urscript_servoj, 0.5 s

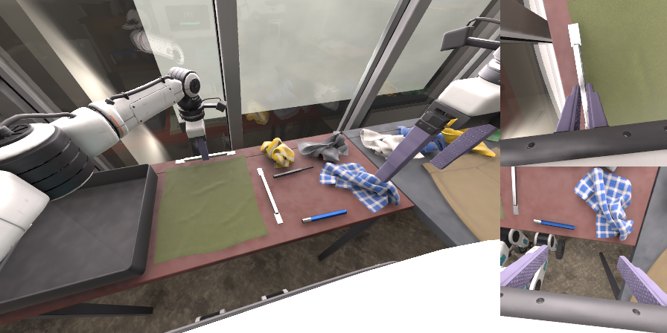R joints 29 110 -7 127 -62 98 -148, 277 -390 1023, 0 0 -100, 0 -100 0, 128. L joints 86 -1 -88 39 85 -87 -50, 608 34 844, 3 0 -100, -100 1 -3, 11. Torso joints 310. Base. Head -14 49. Camera 146 -19 1276, 64 -16 -75, -25 -97 0
servoj([0.5120, 1.9125, -0.1218, 2.2124, -1.0813, 1.7055, -2.5759]) # right
rq_move(0) # right
servoj([1.5027, -0.0235, -1.5375, 0.6873, 1.4773, -1.5147, -0.8647]) # left
rq_move(233) # left
set_torso([0.310])
set_base([0.000, 0.000, 0.0000])
set_head([-0.2481, 0.8507])

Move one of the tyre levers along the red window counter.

servoj([0.5156, 1.9104, -0.1293, 2.2157, -1.0858, 1.7028, -2.5748]) # right
servoj([1.4772, 0.2100, -1.5284, 1.2396, 1.4501, -1.5449, -0.5404]) # left
rq_move(255) # left
set_torso([0.311])
set_base([0.000, 0.000, -0.0001])
